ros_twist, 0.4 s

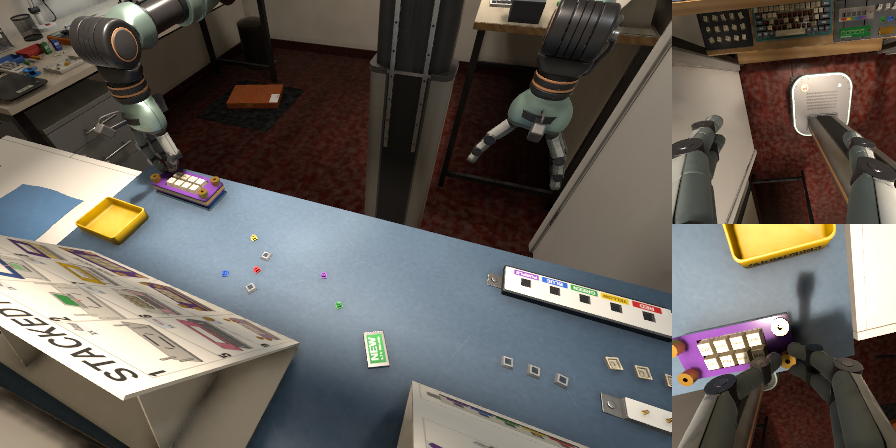R 378 -390 48, 0 0 -100, -19 -98 0, 6, tips 0 -11 145, 12 12 146, -12 13 146. L 173 263 62, -1 -1 -100, -13 -99 1, 126, tips 0 75 145, 12 -74 147, -12 -74 147. Base. Camera 757 152 471, -61 -27 -75, -37 93 -3

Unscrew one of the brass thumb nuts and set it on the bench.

right_twist: {linear: {x: -0.007, y: -0.003, z: 0.001}, angular: {x: 0.01, y: 0.00, z: 2.16}}
right_gripper: {position: 0.000}
right_thumb: {thumb_x: 0.000, thumb_y: 0.000, thumb_z: 0.000}
right_index: {index_x: 0.000, index_y: 0.000, index_z: 0.000}
right_middle: {middle_x: 0.000, middle_y: 0.000, middle_z: 0.000}
left_twist: {linear: {x: 0.000, y: 0.000, z: 0.000}, angular: {x: 0.00, y: 0.00, z: 0.00}}
left_gripper: {position: 0.126}
left_thumb: {thumb_x: 0.000, thumb_y: 0.000, thumb_z: 0.000}
left_index: {index_x: 0.000, index_y: 0.000, index_z: 0.000}
left_middle: {middle_x: 0.000, middle_y: 0.000, middle_z: 0.000}
cmd_vel: {linear: {x: 0.000, y: 0.000}, angular: {z: 0.000}}
